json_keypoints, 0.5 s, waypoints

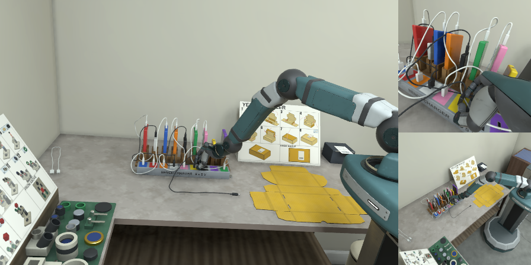R 509 -555 39, 50 -1 -87, 8 -100 6, 9, tips 18 29 106, 18 62 107, 6 44 70. Base. Camera 659 735 707, -11 -92 -37, -99 8 10
{"arm": {"points": [449.1, -554.0, 142.5, 507.8, -541.0, 37.7, 510.0, -569.7, 39.3], "thumb": [17.8, 29.3, 106.1], "index": [17.9, 62.2, 106.8], "middle": [6.5, 43.9, 70.0]}, "base": [0.0, 0.0, 0.000]}

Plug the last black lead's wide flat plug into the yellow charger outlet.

{"arm": {"points": [444.6, -551.7, 155.2, 503.0, -534.7, 50.1, 505.9, -571.4, 52.2], "thumb": [16.8, 25.3, 106.1], "index": [16.5, 72.3, 107.7], "middle": [5.5, 44.3, 78.0]}, "base": [-0.1, 0.0, 0.000]}
